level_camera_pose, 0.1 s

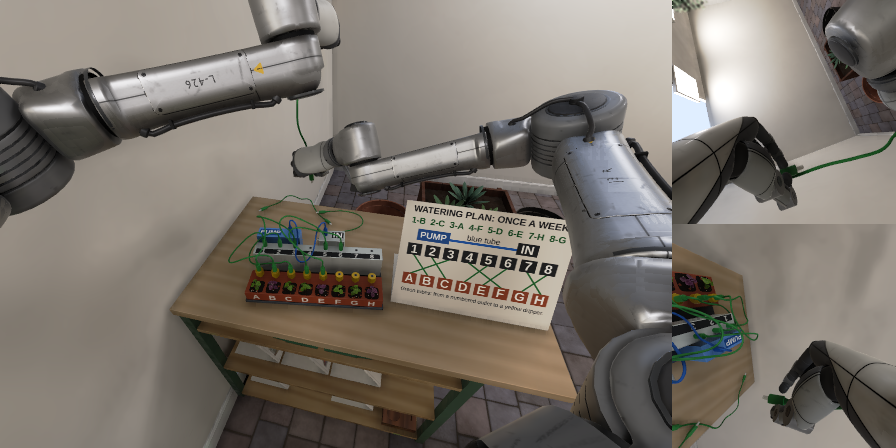R -71 408 655, -6 68 73, -100 1 -9, 9, tips 16 32 134, 17 69 136, 7 47 80, -11 43 71. L -71 108 630, -50 36 79, -84 3 -54, 0, tips 18 -39 121, 19 -61 123, 7 -49 67, -11 -47 60. Base. Head -19 42. Camera 715, 0 67 74, 100 0 0
R482602414494568573400501491009t500500500i500500500m500500500r500500500 L482527408450536579416503446000t500500500i500500500m500500500r500500500 B500500500 E500500

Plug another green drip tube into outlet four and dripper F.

R482602414494568573400501491002t501504500i501494500 Lt500487495i502511494 E501500
